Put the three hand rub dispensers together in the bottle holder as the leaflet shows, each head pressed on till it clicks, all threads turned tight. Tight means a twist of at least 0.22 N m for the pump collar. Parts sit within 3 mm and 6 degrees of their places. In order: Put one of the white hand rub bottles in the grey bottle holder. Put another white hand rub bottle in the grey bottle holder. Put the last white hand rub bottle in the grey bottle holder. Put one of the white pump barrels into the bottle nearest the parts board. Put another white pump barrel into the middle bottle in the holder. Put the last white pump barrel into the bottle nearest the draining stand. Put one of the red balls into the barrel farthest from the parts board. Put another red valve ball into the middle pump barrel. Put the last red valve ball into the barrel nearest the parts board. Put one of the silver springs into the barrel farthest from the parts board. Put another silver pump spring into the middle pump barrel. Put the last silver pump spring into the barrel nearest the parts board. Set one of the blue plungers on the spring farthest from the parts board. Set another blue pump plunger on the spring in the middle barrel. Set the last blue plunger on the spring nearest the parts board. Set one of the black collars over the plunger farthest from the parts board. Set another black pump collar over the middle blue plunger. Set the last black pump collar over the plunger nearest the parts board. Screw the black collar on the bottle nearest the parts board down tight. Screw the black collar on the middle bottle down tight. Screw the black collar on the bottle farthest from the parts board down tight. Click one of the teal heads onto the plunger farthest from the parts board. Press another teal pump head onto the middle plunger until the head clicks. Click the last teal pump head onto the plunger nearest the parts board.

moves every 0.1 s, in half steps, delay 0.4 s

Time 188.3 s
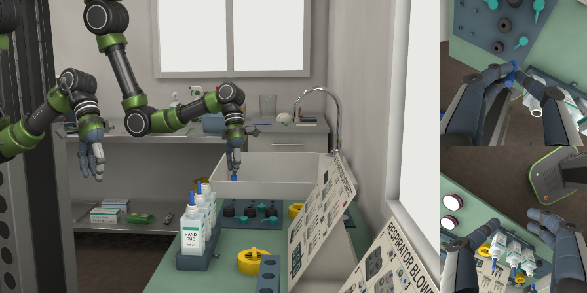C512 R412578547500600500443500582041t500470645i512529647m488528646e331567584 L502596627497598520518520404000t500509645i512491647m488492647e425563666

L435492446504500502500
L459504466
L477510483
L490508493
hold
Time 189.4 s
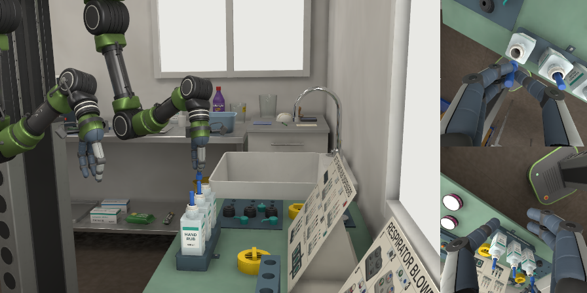C512 R412578547500600500443500582041t500470645i512529647m488528646e331567584 L477589605495596527518527405000t500509645i512491647m488492647e417564659

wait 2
L499498502
hold
L501500503502500501500
L507504503503500499500
L513506506504500500500
L517510506505500498500
L519512507505500498500
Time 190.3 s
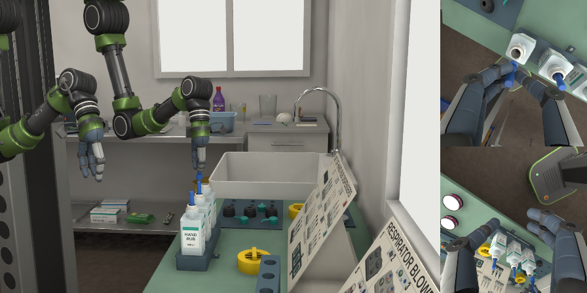C512 R412578547500600500443500582041t500470645i512529647m488528646e331567584 L477589605495596527518527405000t500509645i512491647m488492647e417564659

L515516505505500498500
L510516502
L504514502
L500510500
L498506499
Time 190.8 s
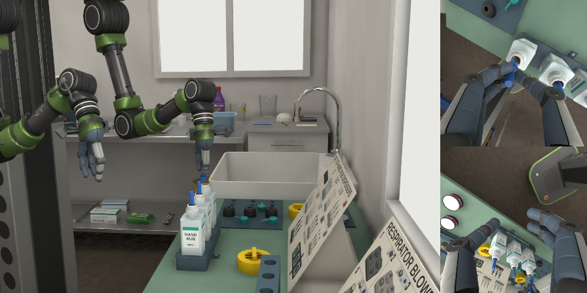C512 R412578547500600500443500582041t500470645i512529647m488528646e331567584 L481591606496595530519530407000t500509645i512491647m488492647e418564658

L499502497
L498500499494500499500
L498500504488500497500
L496500509480500495500
L496500514476500495500
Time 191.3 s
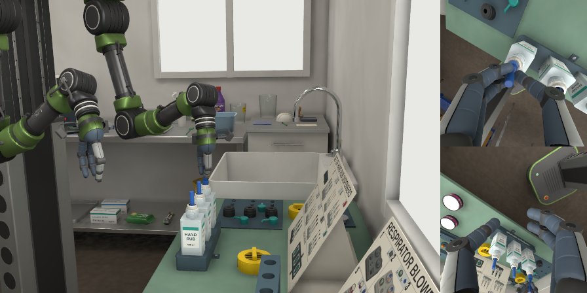C512 R412578547500600500443500582041t500470645i512529647m488528646e331567584 L482594606496595531519531407000t500509645i512491647m488492647e418563658

L496502514478500496500
L497506512482500496500
L497510507488500497500
L498512504492500498500
L498516504492500498500
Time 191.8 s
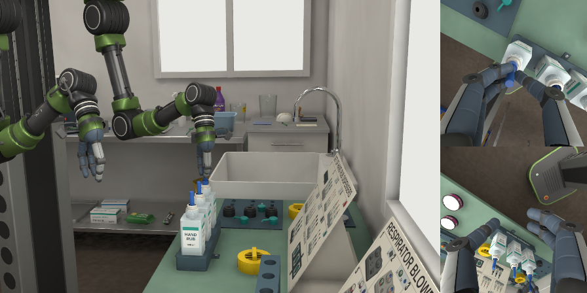C512 R412578547500600500443500582041t500470645i512529647m488528646e331567584 L481594607498598520519520404000t500509645i512491647m488492646e415565662

L497520505494500499500
L497520507494500499500
L497518505
L497512505498500499500
hold
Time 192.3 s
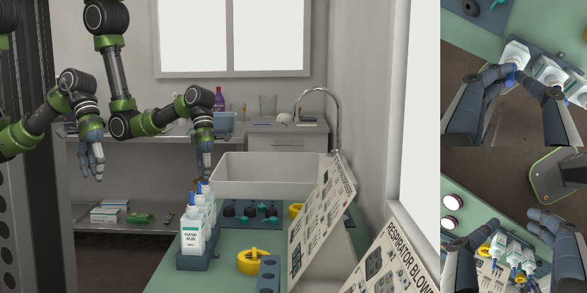C512 R412578547500600500443500582041t500470645i512529647m488528646e331567584 L481597608499599511520511403000t500509645i512491647m488492646e412566666

hold
hold
hold
Lt500497499m500502499
Lt500504500i500496500m500495500
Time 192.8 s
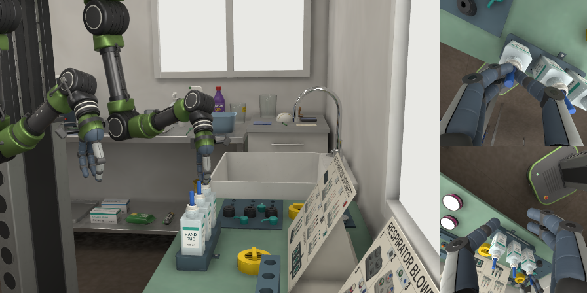C512 R412578547500600500443500582041t500470645i512529647m488528646e331567584 L481600608500600509520509402000t500509645i512491647m488492646e409567668

Lt500519501i500483501m500481501
L498500499t500528500i500475500m500475500
Lt500525500i500474499m500473500
Li500484499m500483499
Lm500492499
Li500498500m500498500
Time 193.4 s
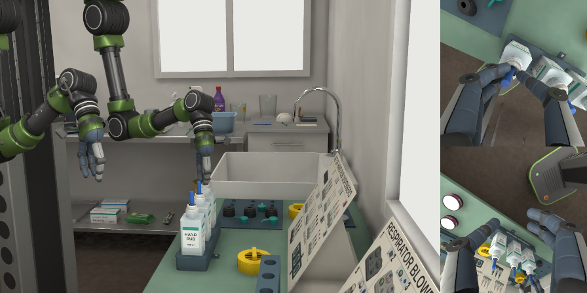C512 R412578547500600500443500582041t500470645i512529647m488528646e331567584 L481600608500600509520509402017t500518646i512483647m488483647e409567668

L499494502
L499480502
L497460501
L497442501
L499434506
L507444523
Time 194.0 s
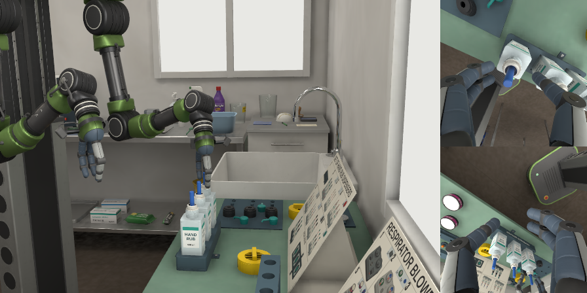C512 R412578547500600500443500582041t500470645i512529647m488528646e331567584 L481600608500600509520509402058t500538646i512463647m488463647e409567668

L519462546498502499500
L533494577497504501500
L543524603497506501500
L549554619496508500500
L551576624496508500500
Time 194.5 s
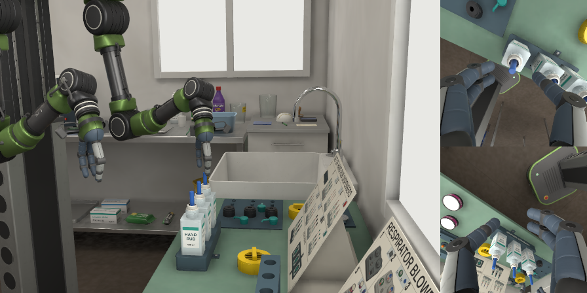C512 R412578547500600500443500582041t500470645i512529647m488528646e331567584 L482590609500600509519509402058t500538646i512463647m488463647e412566666

L549596619496508500500
L545608609496508500500
L537618592496508500500
L531618576496506500500
L522602554498504499500
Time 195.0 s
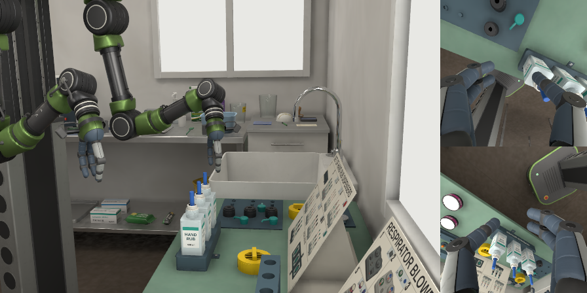C512 R412578547500600500443500582041t500470645i512529647m488528646e331567584 L491595630500600506515506401058t500538646i512463647m488463647e411567671

L512580536
L504554520501502498500
L501536512
L500518504
hold
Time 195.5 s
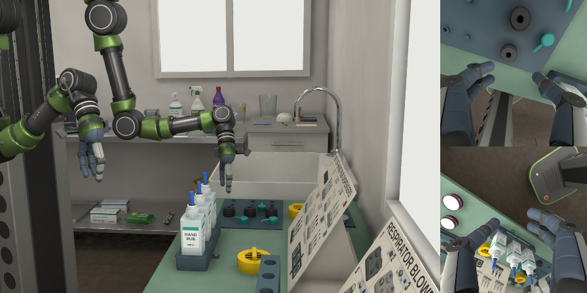C512 R412578547500600500443500582041t500470645i512529647m488528646e331567584 L499618649499600502510503401058t500538646i512463647m488463647e412567675

hold
hold
hold
hold
hold
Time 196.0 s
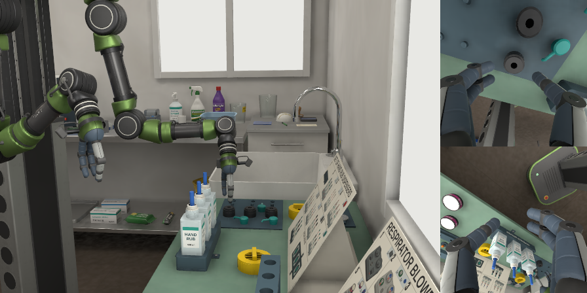C512 R412578547500600500443500582041t500470645i512529647m488528646e331567584 L500628652500600503509503400058t500538646i512463647m488463647e413566675

L496498498
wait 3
L497518501498500499500t500497500i500503500m500504500
L497536501m500503500
L497554501i500503500m500503500
L498558499t500497500i500503500m500502500
L498550499t500499500i500501500m500501500
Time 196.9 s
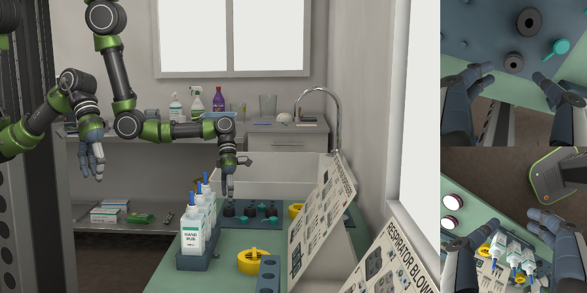C512 R412578547500600500443500582041t500470645i512529647m488528646e331567584 L500628652500600503509503400058t500538646i512463647m488463647e413566675

L498534499
L497518501
L497506501
hold
hold
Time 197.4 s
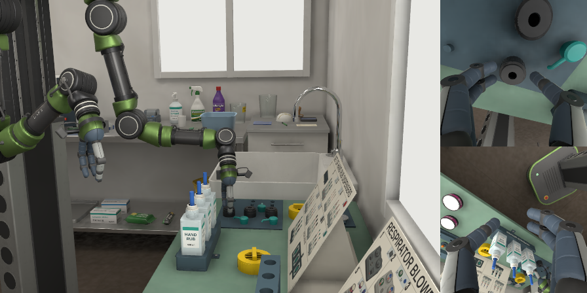C512 R412578547500600500443500582041t500470645i512529647m488528646e331567584 L500638652500600502509502400051t500534646i512466647m488466647e414566675

Lt500496500i500504500m500505500
Lt500495500i500505500
Lt500495500i500505500m500505500
Lt500495500i500505500m500505500
Lt500495500i500505500m500506500
Lt500495500i500505500
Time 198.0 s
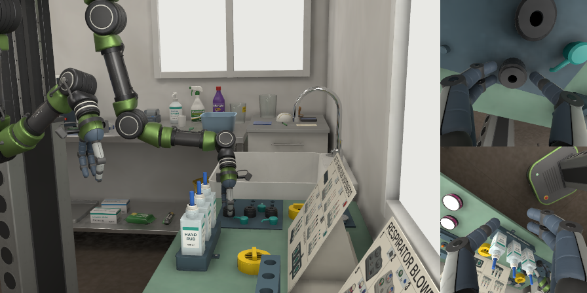C512 R412578547500600500443500582041t500470645i512529647m488528646e331567584 L500641652500600502509502400050t500534646i512467647m488467647e414566675

Lt500499500i500505500m500502500
Lt500496499i500502499m500503499
Lt500491497i500506498m500507498
Lt500486495i500509497m500510497
L500496500t500486495i500510497m500510497
L500484500t500487496m500511497
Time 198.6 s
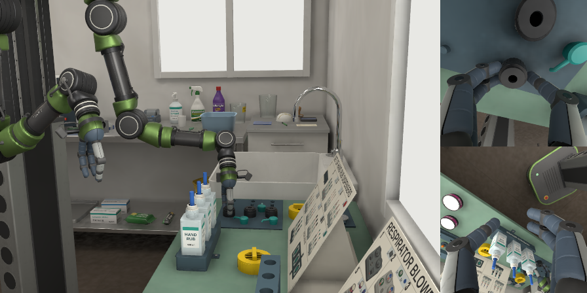C512 R412578547500600500443500582041t500470645i512529647m488528646e331567584 L500641652500600502509502400037t500528646i512474647m488474647e414566675

L499466497i500510497
L504452482
L508440459
L510426430500498500500
L507412408
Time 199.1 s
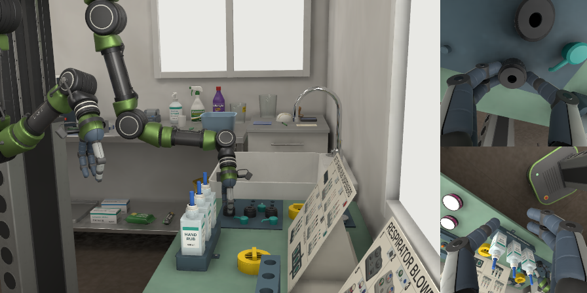C512 R412578547500600500443500582041t500470645i512529647m488528646e331567584 L500639652500600502509502400034t500525645i512474647m488474647e414566675

L497404391499496502500
L490402383
L481404379498496499500
L474404378498496499500
L468408378498494499500
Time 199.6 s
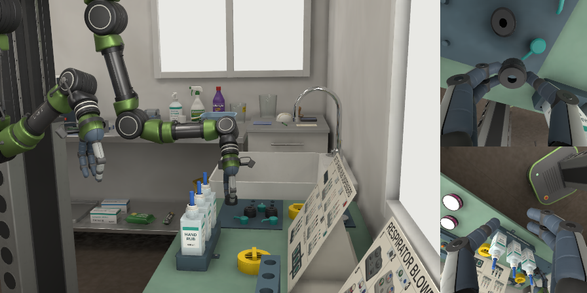C512 R412578547500600500443500582041t500470645i512529647m488528646e331567584 L502625640500600502510502401034t500525645i512474646m488474647e415566673

L465410376
L459414373499496502500
L455418374499496502500
L448424373500494500500
L442430372
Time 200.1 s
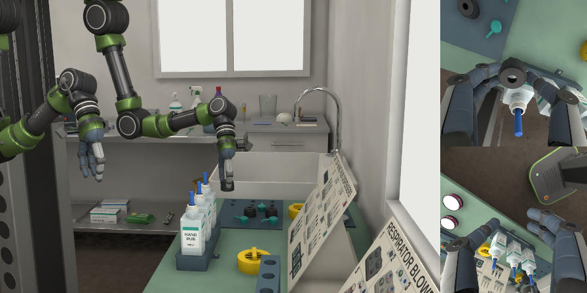C512 R412578547500600500443500582041t500470645i512529647m488528646e331567584 L498604613500600502514502401034t500525645i512474646m488474647e418565667

L433438372498496499500
L428448374497496501500
L423468381497496501500
L419486393
L427506418500498500500
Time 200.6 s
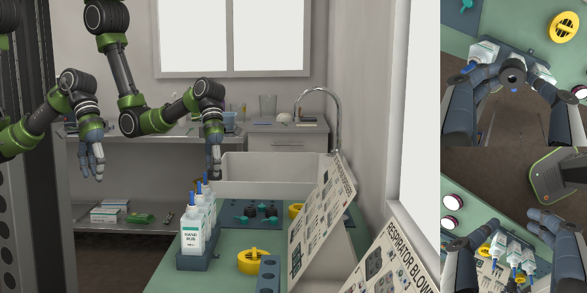C512 R412578547500600500443500582041t500470645i512529647m488528646e331567584 L487587585500600503517502401034t500525645i512474646m488474647e423562655

L442516445
L460522468
L474518486
L485510495
L493504501
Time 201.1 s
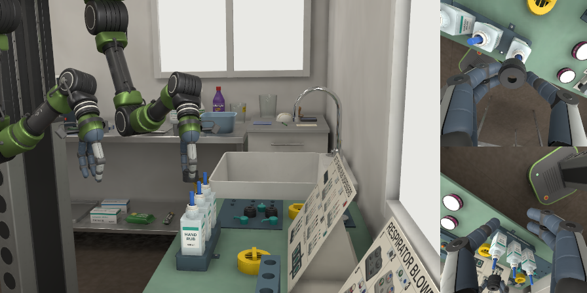C512 R411578547500600500443500582041t500470645i512529647m488528646e331567584 L471583561500600502519502402034t500525645i512474646m488474647e422558644

L497500501
hold
hold
hold
hold
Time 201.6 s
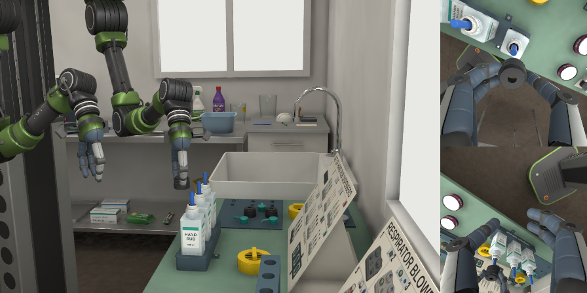C512 R411578547500600500443500582041t500470645i512529647m488528646e331567584 L467586558499600502519502402034t500525645i512474646m488474647e419559643

L500498504
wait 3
L509500504t500489497i500511497m500512496
L519502507
L527506508
L527512508501500498500
L523520508
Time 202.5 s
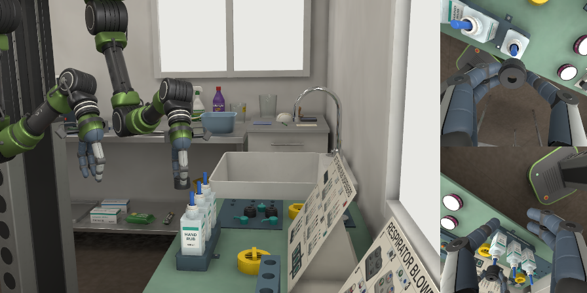C512 R411578547500600500443500582041t500470645i512529647m488528646e331567584 L467586558499600502519502402034t500525645i512474646m488474647e419559643

L515528507
L506532505
L503532503
L499528502
L499522502
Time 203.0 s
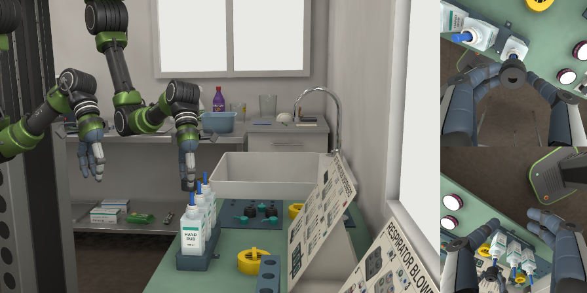C512 R412578547500600500443500582041t500470645i512529647m488528646e331567584 L472588559500600502519502402034t500526645i512475646m488475646e421558643

L499516502
L499514502
L499516502
L499520502
L499522502
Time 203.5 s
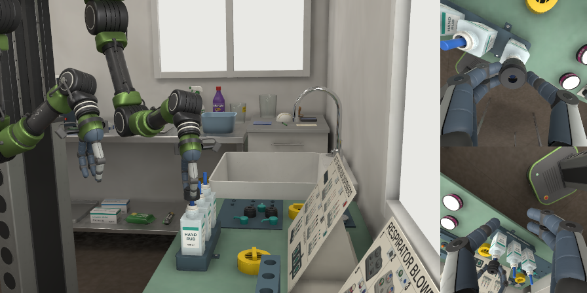C512 R411578547500600500443500582041t500470645i512529647m488528646e331567584 L473594560500600503519502402034t500526645i512475646m488475646e420559644

L499522502
L499520502
L498518504500504500500
L497512503500534500500
L497508503500566500500
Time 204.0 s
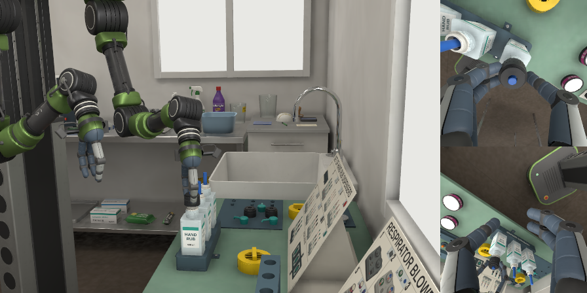C512 R411578547500600500443500582041t500470645i512529647m488528646e331567584 L473599560500600503519502402034t500526645i512475646m488475646e420559645

R499500502 L499504502500590500500
L499502502500600500500
L497502501500602500500
L497502503500604500500
L497502503500604500500
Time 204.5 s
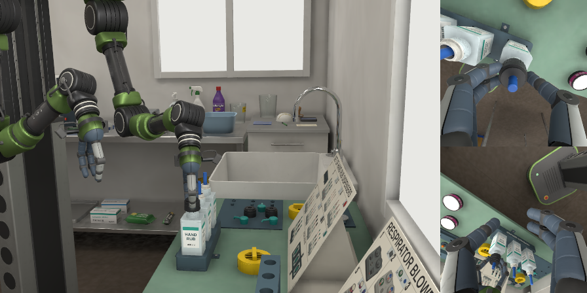C512 R411578547500600500443500582041t500470645i512529647m488528646e331567584 L473603560500600503509503400034t500526645i512475646m488475646e421559645

L498502504499604502500
L498502504501604503500
L498502504502598501500
L497502503502568501500
L497500501502536501500
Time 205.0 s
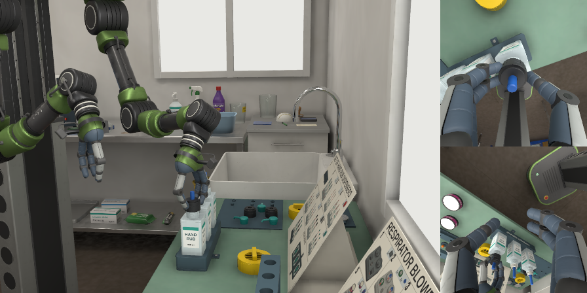C512 R411578547500600500443500582041t500470645i512529647m488528646e331567584 L473603560503600501434503425034t500526645i512475646m488475646e428554639

hold
hold
hold
Lt500491498i500507498m500508498
Lt500497500i500502500m500503500
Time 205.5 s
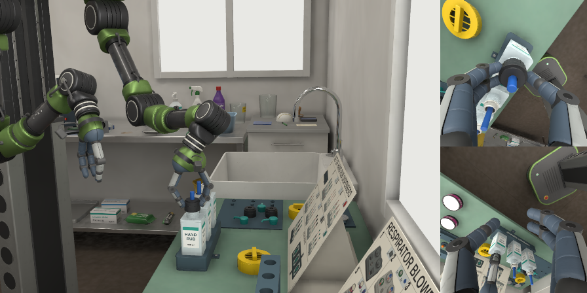C512 R411578547500600500443500582041t500470645i512529647m488528646e331567584 L473603560503600499403503474034t500526645i512475646m488475646e434548632

Lt500501500i500499500m500499500
L498502504t500502500i500498500m500498500
Lt500503500i500497500m500497500
Lt500504500i500496500m500496500
Lt500510500i500490500m500490500
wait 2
Li500497500
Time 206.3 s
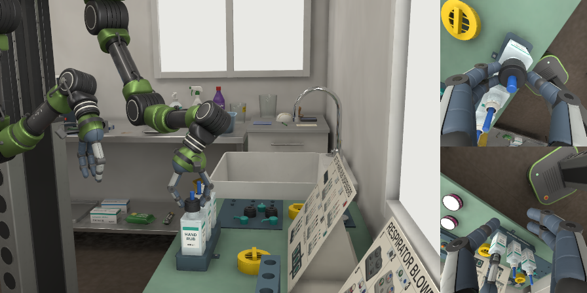C512 R411578547500600500443500582041t500470645i512529647m488528646e331567584 L473603560502600500403502477039t500528645i512473646m488473646e434548631

L499496502498498499500
L499482502492494494500
L498466504485488489500
L496446505480482486500
L496434505479482488500
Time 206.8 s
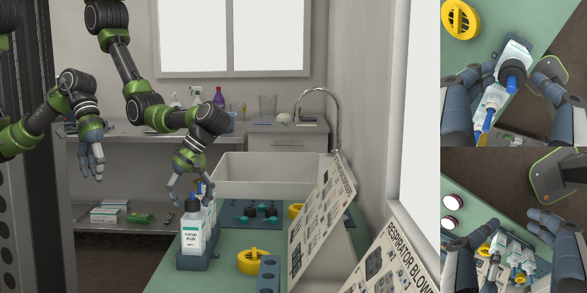C512 R411578547500600500443500582041t500470645i512529647m488528646e331567584 L473603560503600500403502477057t500538645i512464646m488464646e434548631

L503432503484486492500
L514442502491490496500
L540458514496486498500
L563476531501478503500
L584498563504468506500
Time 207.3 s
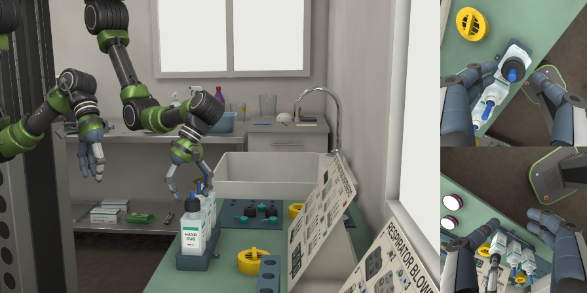C512 R412578547500600500443500582041t500470645i512529647m488528646e331567584 L473597560509599492405506469058t500538645i512463646m488463646e429553637

L594516594507458510500
L593530618509452513500
L588538629511450514500
L580546632511446514500
L573550633510444511500
